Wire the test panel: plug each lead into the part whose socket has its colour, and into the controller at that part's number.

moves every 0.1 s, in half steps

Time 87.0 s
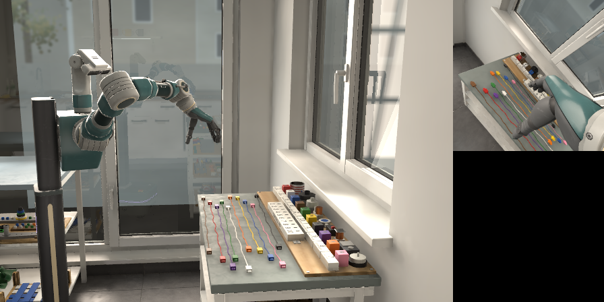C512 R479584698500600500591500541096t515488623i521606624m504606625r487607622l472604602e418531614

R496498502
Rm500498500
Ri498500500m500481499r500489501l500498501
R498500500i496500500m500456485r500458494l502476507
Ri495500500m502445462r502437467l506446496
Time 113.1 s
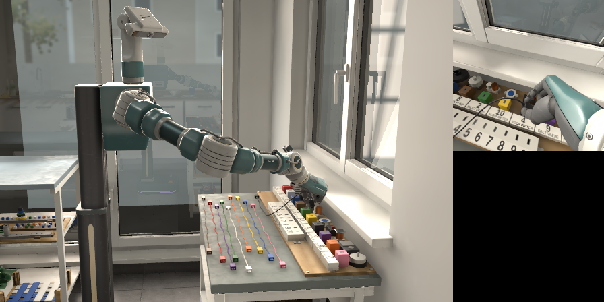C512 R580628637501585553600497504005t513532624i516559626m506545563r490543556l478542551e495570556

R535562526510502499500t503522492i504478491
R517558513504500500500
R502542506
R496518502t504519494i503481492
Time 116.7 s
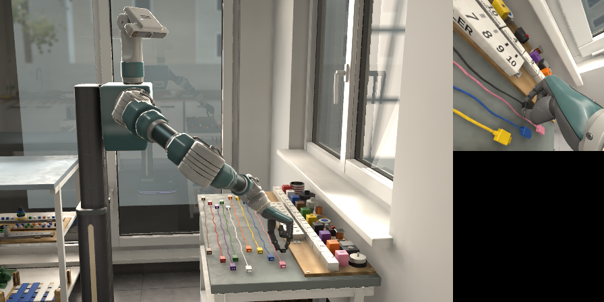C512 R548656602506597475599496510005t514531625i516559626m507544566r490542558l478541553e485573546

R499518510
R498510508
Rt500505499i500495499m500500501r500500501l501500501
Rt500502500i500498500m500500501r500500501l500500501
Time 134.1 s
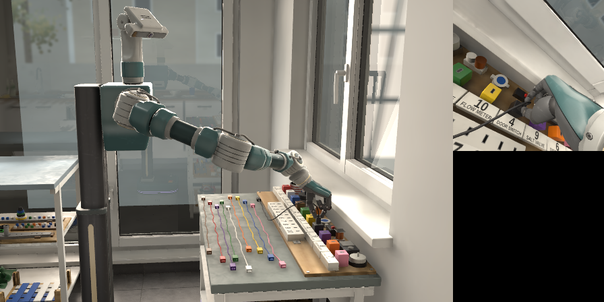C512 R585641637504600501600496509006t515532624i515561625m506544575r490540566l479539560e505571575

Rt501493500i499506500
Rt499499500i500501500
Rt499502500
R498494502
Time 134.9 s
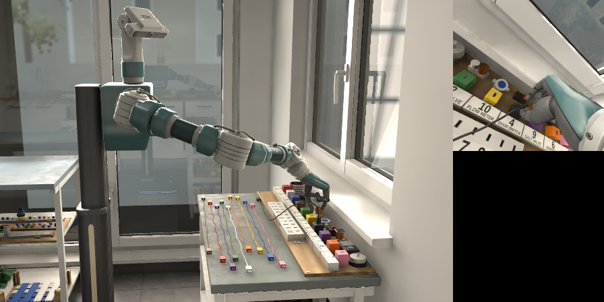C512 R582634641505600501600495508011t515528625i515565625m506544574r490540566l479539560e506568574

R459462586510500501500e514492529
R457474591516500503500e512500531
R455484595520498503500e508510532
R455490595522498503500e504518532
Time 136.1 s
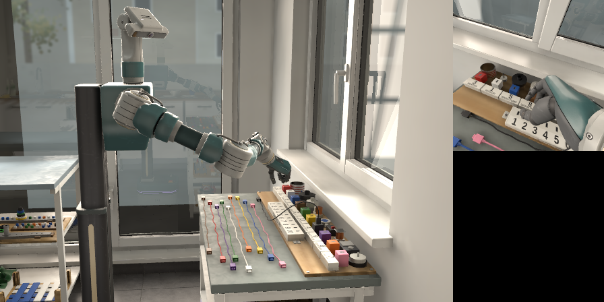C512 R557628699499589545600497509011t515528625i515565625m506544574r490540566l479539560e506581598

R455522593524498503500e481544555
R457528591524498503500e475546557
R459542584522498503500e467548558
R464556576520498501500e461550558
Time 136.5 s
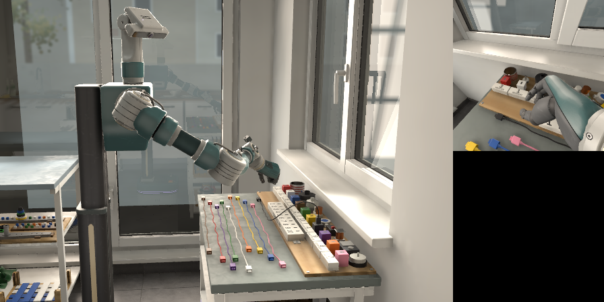C512 R547635721496579561599498510011t515528625i515565625m506544574r490540566l479539560e501591610

R471572558514500501500e459548552
R480580539e462540544
R489572519502500500500e476522531
R494554506e491506519
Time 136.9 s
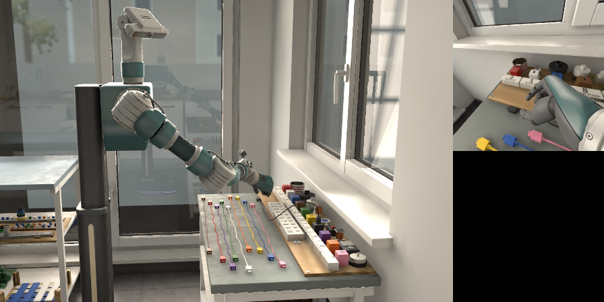C512 R542651730495575566599498511011t515528625i515565625m506544574r490540566l479539560e494599620

R498530500e499498510
hold
hold
hold
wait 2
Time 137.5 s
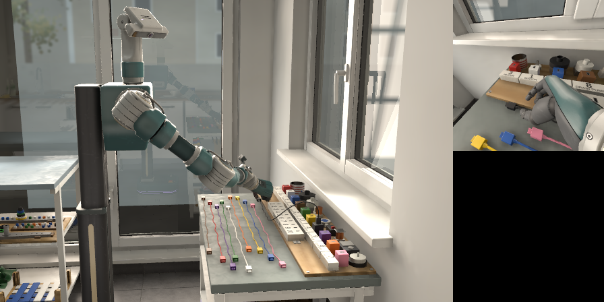C512 R542654730495575566599497511011t515528625i515565625m506544574r490540566l479539560e493599621

R500500498
hold
hold
hold
R495500514497504488500
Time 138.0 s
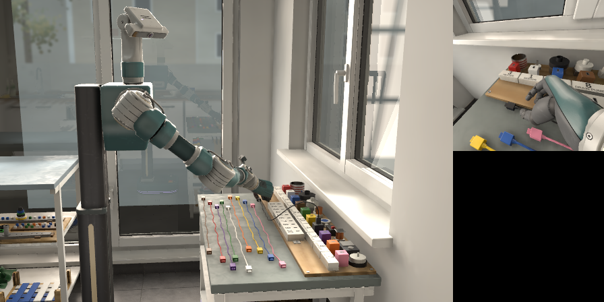C512 R542655730495575566599497511011t515528625i515565625m506544574r490540566l479539560e493599621

R492500529495506476500
R488500535492506472500
R490502533490508472500
R490508531492508472500
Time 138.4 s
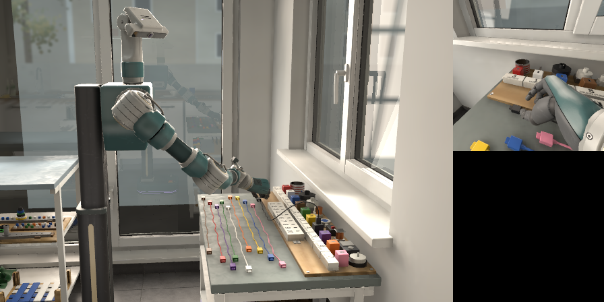C512 R541655735509578562598482508011t515528625i515565625m506544574r490540566l479539560e487603629

R490514531495506476500
R493522520497504486500
R495522510e489498525
R492516500
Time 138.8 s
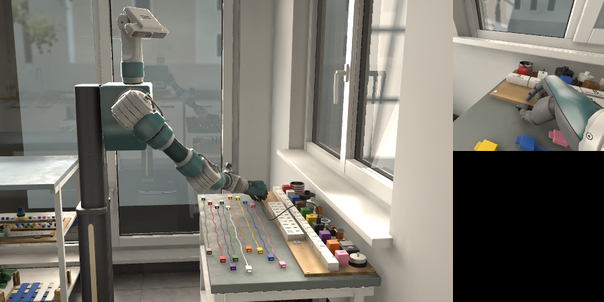C512 R540660740522578559595470505010t516529625i515565625m506544574r490540566l479539560e482604637

R488506497t499499500
R484504497498500504500
R482504497499500510500t498497500
R486506499499500518500t498496500
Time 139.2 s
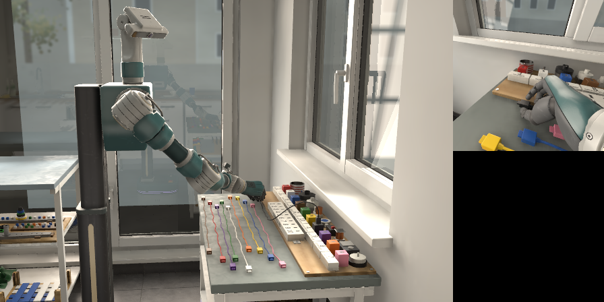C512 R538660740520578559596471505010t516531624i515567626m506544574r490540566l479539560e482605635

R490508499497500524500i499496499
R492510498495498526500i499494499e520480501
R492514496497498526500t500501500i499491498e526476497
R495520490509498526500i500488498e519490483
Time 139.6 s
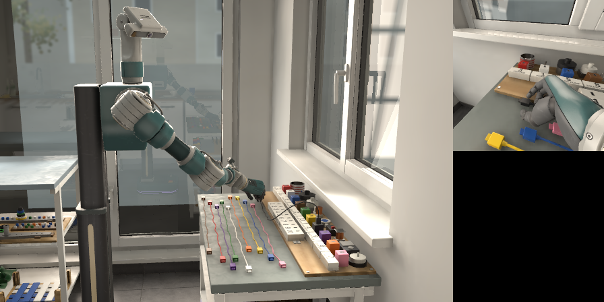C512 R536659740507581559599487506016t515527624i515573626m506544574r490540566l479539560e486601635

R497526484519496523500i500486498
R495526484515496517500i500485497
Rt500502500i499489498
Rt500504500
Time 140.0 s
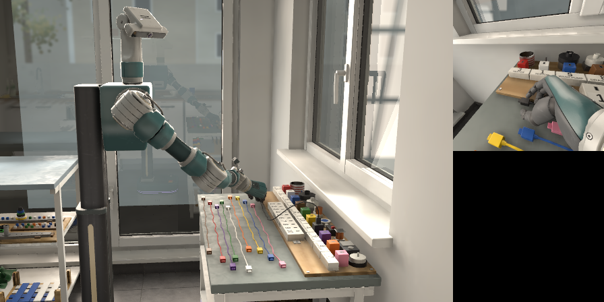C512 R537659739499574568600495507014t515529624i516572627m506544574r490540566l479539560e487602631

R492526494i499490499
Rt500504500i499491499
Rt500504500i499490499
Ri498489498
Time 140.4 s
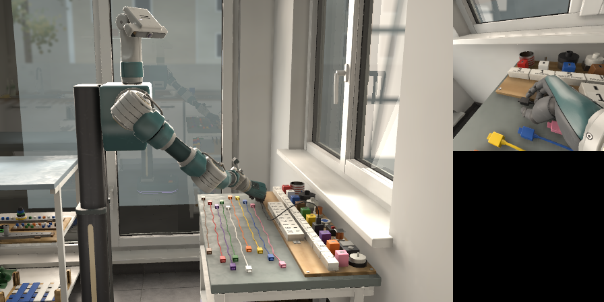C512 R537659739499574568600495507010t515534624i517573627m506544574r490540566l479539560e487602630

Rt500504500m501500500
Rt500504500i498488498
Ri498489498
Rt500504500
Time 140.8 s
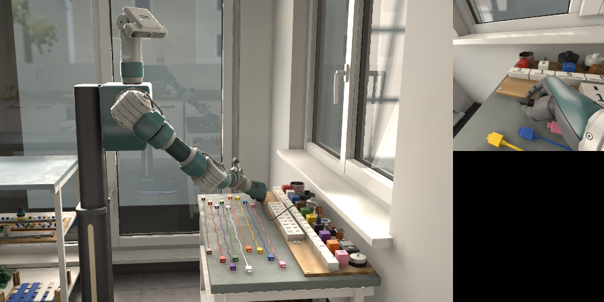C512 R537659739499574568600495507005t515538624i517572627m507544574r490540566l479539560e487602630

Rt500504500i498489498
Rt500504500
Rt500503500
hold
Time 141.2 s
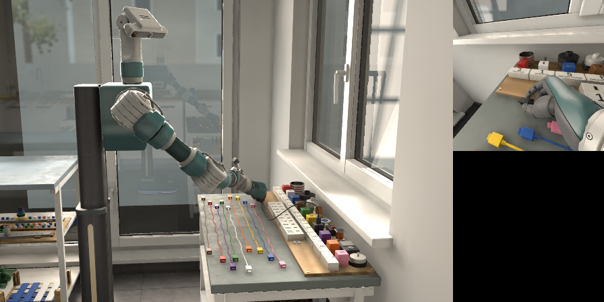C512 R537659739499574568600495507001t515542624i517572627m507544574r490540566l479539560e487602630

hold
Rt500500499i498492498
Rt500504498i499488497m500500499r500501499l500500499
Rt501508497i500483496m500500497r500500497l500500498
Rt501510496i500480495l500500497
Rm500500497r500500497l501500497
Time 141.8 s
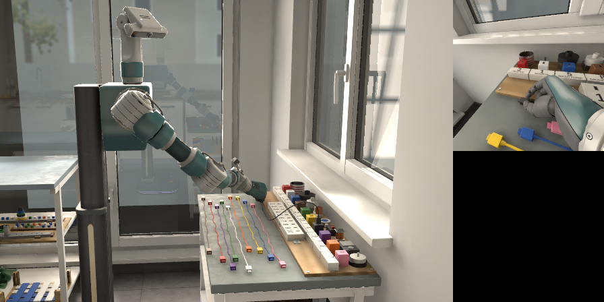C512 R537659739499574568600495507000t516550622i518570626m507544572r491540564l479539558e487602630

Rm500500497r500500497
Rm500500497r500500497l501501497
Rm500500497r500500497
Rm500500497r499500497l500500498
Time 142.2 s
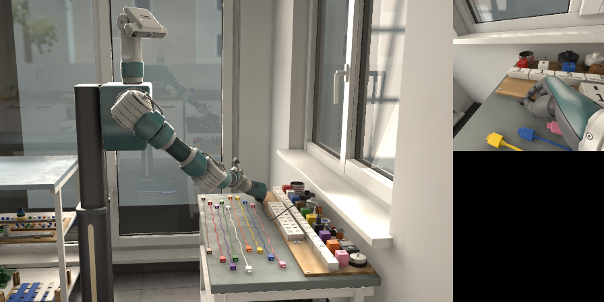C512 R537659739499574568600495507000t516552621i518568626m507544569r491540561l480539555e487602630

Rm500500497r499501497l500500498
Rm500500497
Rm500500497l500501499
Rr500501499
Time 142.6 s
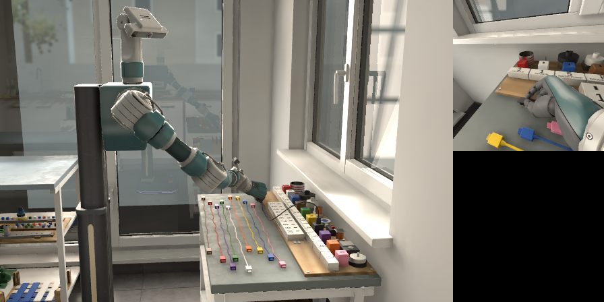C512 R537659739499574568600495507000t516552621i518568626m507544564r490540558l479540552e487602630

R490524497t500496501i499488497m500500501r500500501l500500501
R490520495t499485503i498493499m500500506r500498503
R493500484t498478504i498498500m500499509r500500505l500499505
R496482468t497479503i498502501m500499508r500500505
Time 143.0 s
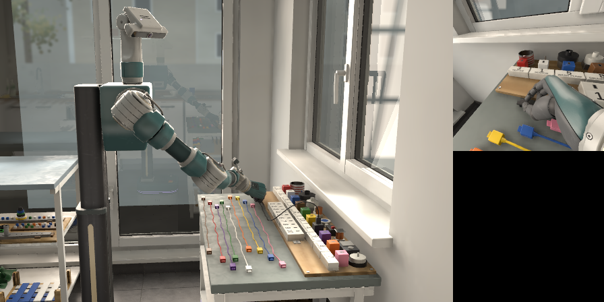C512 R536659738498574567600496507000t516540623i517563625m507544569r490539560l478540554e488603629

R502474458t499487501m500499504r500500504
R502474456t500496500i499501500m499500502r500500502l500500502
R500486470r500500502
Rm500501501l501500502
